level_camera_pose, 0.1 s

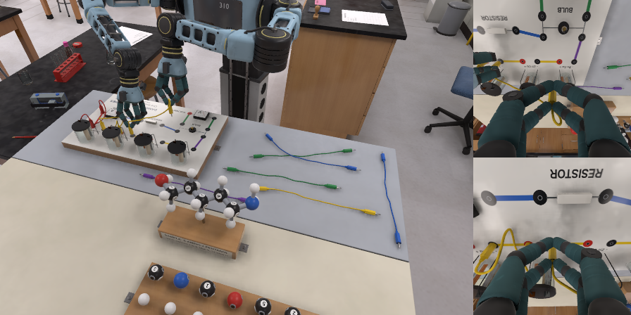R -364 660 842, -8 96 -28, 96 -1 -29, 0, tips 19 -4 131, 19 7 131, -19 9 131, -19 -8 131. L -199 537 802, -9 95 -30, 96 0 -29, 0, tips 19 7 129, 19 -4 129, -19 -8 130, -19 8 129. Base. Camera 1585, 1 70 71, 100 -2 0
R409665461492596472596499471000t500500500i500500500m500500500r500500500 L450634451491595470596500471000t500500500i500500500m500500500r500500500 B500500500

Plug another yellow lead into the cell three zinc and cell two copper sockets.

R409668461492596472596499471000t500512494i500480490m500480490r500520489 L450634450t500492497i500513494m500516492r500484493
